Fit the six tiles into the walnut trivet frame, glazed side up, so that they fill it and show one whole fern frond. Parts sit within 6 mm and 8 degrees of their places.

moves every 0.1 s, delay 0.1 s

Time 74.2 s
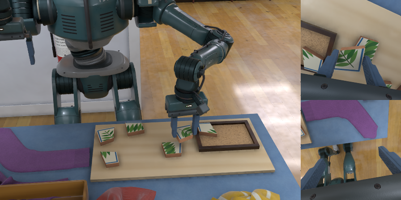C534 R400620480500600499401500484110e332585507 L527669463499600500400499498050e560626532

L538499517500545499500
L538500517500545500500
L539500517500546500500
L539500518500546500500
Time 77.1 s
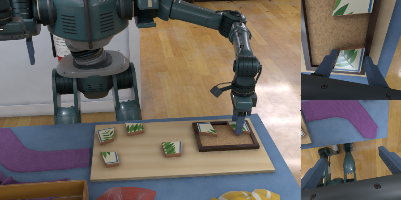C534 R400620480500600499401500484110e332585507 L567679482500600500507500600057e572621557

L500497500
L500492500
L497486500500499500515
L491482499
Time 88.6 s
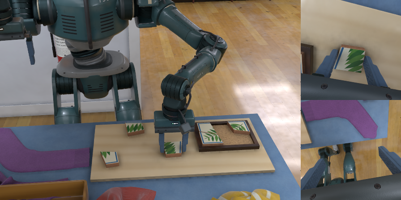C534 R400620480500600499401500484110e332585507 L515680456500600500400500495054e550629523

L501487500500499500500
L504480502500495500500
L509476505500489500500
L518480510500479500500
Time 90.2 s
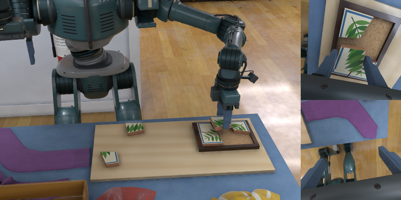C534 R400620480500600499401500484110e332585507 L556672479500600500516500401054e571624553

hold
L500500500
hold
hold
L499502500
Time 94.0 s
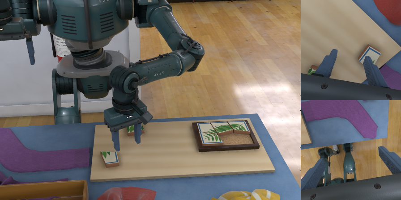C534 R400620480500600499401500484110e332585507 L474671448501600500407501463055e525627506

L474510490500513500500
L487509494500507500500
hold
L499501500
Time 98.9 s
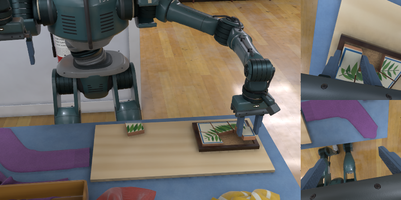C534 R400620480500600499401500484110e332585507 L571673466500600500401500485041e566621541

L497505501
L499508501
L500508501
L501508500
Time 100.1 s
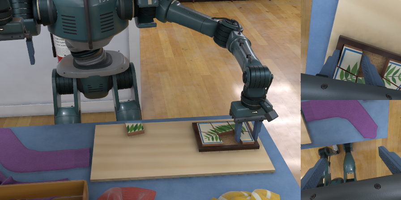C534 R400620480500600499401500484110e332585507 L571679466500600500401500485048e566623542

hold
L500499500
L500495500
L499489500499501500519
L495484501499505500500
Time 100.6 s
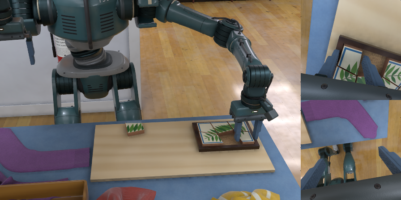C534 R400620480500600499401500484110e332585507 L571677466500600500401500485051e566623542

L490482503500510500500
L480484504500520500500e503493503
L470490506500530500500e503495503
L462496508500539500500e503498505
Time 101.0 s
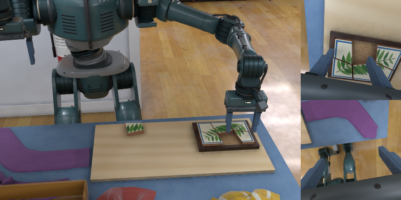C534 R400620480500600499401500484110e332585507 L563671468500600499401500513067e568620544

L457499509501544500500e501500502
L455500509501547500500
L454500508500547500500
L455501509500546500500
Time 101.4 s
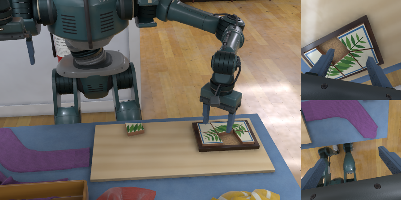C534 R400620480500600499401500484110e332585507 L545670472500600500430500571067e568621544

L454501509500547500500
L455500509500547500500
L454500509500547500500
L454500509501547500500e491500484
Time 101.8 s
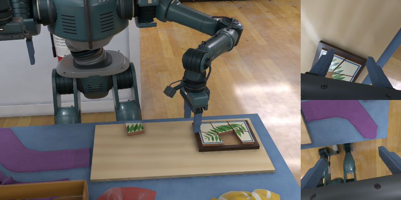C534 R400620480500600499401500484110e332585507 L525670476500600499491501600067e565622540

L454500509501546500500e490499483
L455500509500546501500
L455500509500547501500
L455500509500547500500
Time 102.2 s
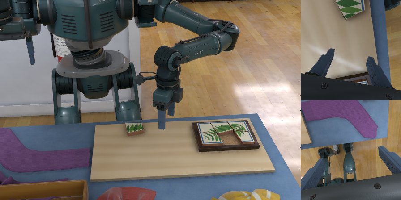C534 R400620480500600499401500484110e332585507 L504670480500600500563500577067e560623532

L455501509500546500500
L459503508500541500500
L465505507500536500500
L475508505500526500500
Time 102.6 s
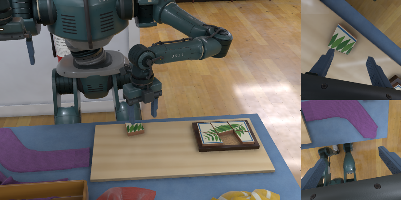C534 R400620480500600499401500484110e332585507 L487672484500600500595500530067e552625524

L485510503500515501500
L494508501500507501500
L498503500
L500500500500500500500
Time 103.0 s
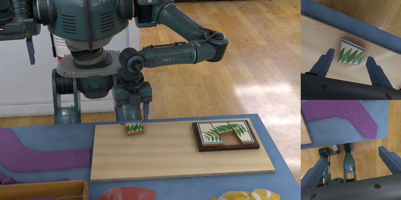C534 R400620480500600499401500484110e332585507 L485674484500600500598500521067e550626522

hold
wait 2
L501504499
L501508499
L501510500
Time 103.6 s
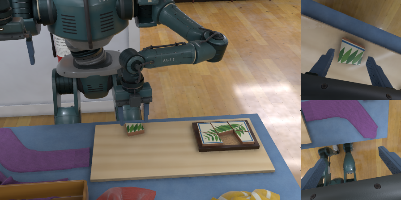C534 R400620480500600499401500484110e332585507 L485676484500600500598500521067e550627522

L501510500
L500508500
L500505500500500500474
hold
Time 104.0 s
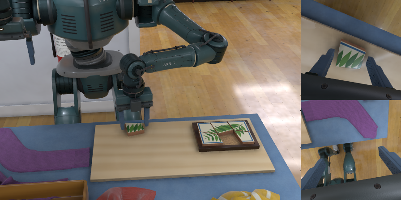C534 R400620480500600499401500484110e332585507 L485679484500600500598500521061e550628523

hold
hold
L500499500
L500494500
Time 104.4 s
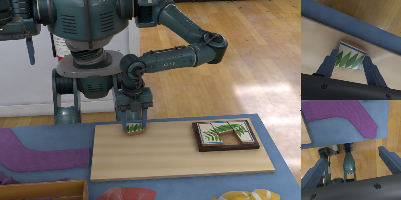C534 R400620480500600499401500484110e332585507 L485679484500600500598500521053e550628523

L500487500500499500500
L504480499500495500500
L509476498500489500500e506486501
L518480496500479500500
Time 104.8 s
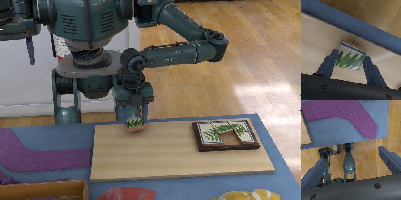C534 R400620480500600499401500484110e332585507 L487672484500600500596500528053e552625523

L526488494500468500500
L533495492500460500500
L537498491500455500500
L539500491500452500500
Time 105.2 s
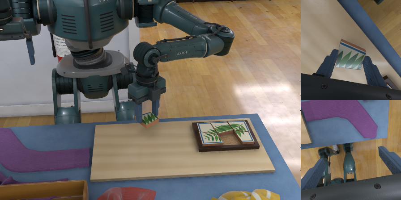C534 R400620480500600499401500484110e332585507 L500669481500600500567500574053e558623529

L539500491500451500500
L538500491500451500500
L538500491501452500500
L539499491500452500500e509495512
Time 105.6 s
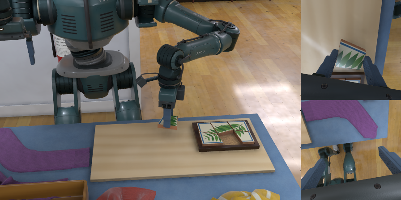C534 R400620480500600499401500484110e332585507 L516669477500600500502500600053e563623536

L539500491500452500500e509494512
L539499490500452500500
L539500490500451500500
L539500491500451499500
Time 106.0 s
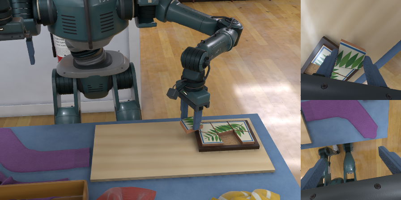C534 R400620480500600499401500484110e332585507 L533669472500600500436500577053e566621540

L539500491500452499500
L538500491500452500500
L538500491500452500500
L535503492500456500500
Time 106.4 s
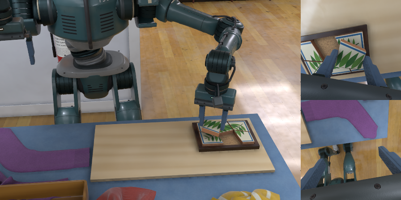C534 R400620480500600499401500484110e332585507 L549669469500600500401500517053e566622542

L529505494500463500500
L521508495500474500500e500498500
L513509497499484499500e500500499
L506506498499492499500e500501500
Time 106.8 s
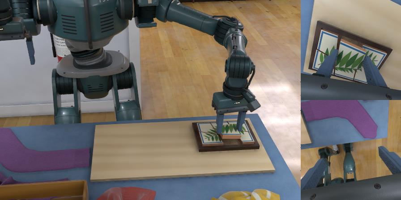C534 R400620480500600499401500484110e332585507 L559672466500600500403500475053e566622541

L501503500
hold
hold
L500502500
L499504500
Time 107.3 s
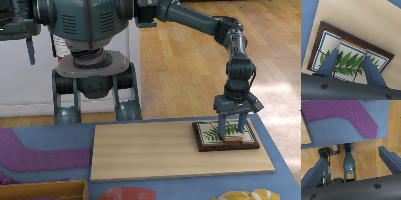C534 R400620480500600499401500484110e332585507 L559673466500600500404500474053e566622542

L499506500
L499507500
L500507501
L500506501
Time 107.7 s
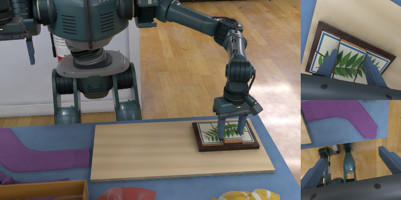C534 R400620480500600499401500484110e332585507 L559675466500600499403500474053e566623542

L500504501
L500503500
hold
hold
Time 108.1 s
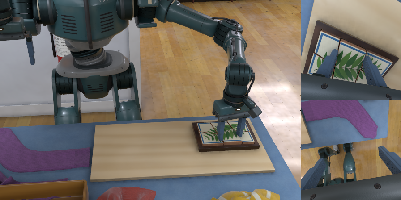C534 R400620480500600499401500484110e332585507 L559677467500600500403500474053e566624542

hold
L499500500500500500510
L499500500500500500507
L500500500
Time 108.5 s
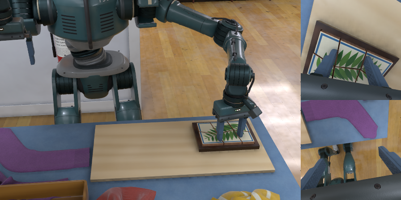C534 R400620480500600499401500484110e332585507 L558677467500600500403500474060e566624542

hold
hold
L500495500
L500489500500500500540
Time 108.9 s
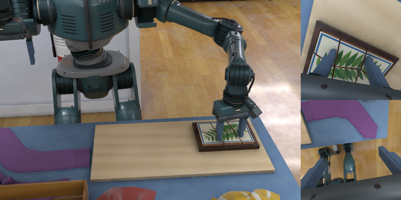C534 R400620480500600499401500484110e332585507 L559677467500600500403500474060e566624542

L501484503500500500540
L504483506501500500540
L508471512500500501540
L511458518
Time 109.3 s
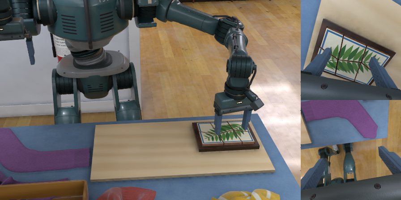C534 R400620480500600499401500484110e332585507 L560668469500600500403500474088e568621544

L514449523500500500500
L514448523
L510459518
L507474512
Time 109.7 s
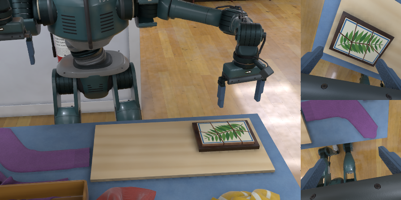C534 R400620480500600499401500484110e332585507 L566648478500600499403500474110e572614551

L503488505
hold
L500500500
hold
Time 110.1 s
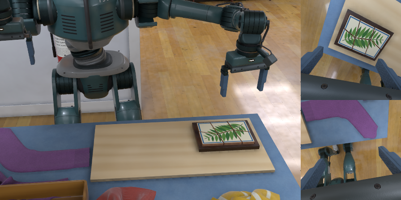C534 R400620480500600499401500484110e332585507 L566644479500600500403500474110e572613551

hold
hold
hold
hold
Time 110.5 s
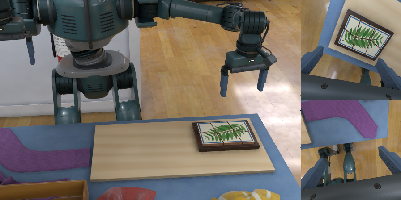C534 R400620480500600499401500484110e332585507 L566645479500600500403500474110e572613551

hold
hold
hold
hold
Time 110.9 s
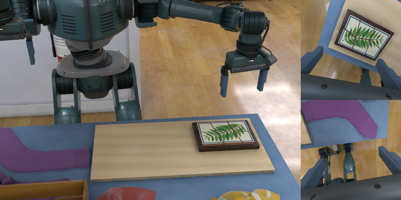C534 R400620480500600499401500484110e332585507 L566645479500600500403500474110e572613551

done
